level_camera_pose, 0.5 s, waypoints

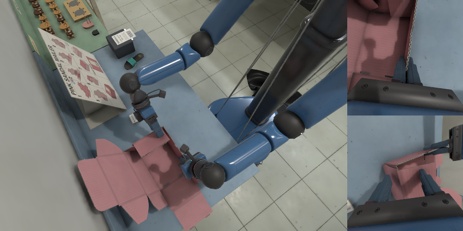R -91 758 298, 36 79 -50, 43 -61 -66, 67. L 16 806 189, -38 82 42, 83 11 54, 7. Base. Camera 1657, -3 90 43, 100 3 0
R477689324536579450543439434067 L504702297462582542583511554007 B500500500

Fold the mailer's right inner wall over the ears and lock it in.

R477690324536579450543439434067 L503702297461582543583510555000 B572501500
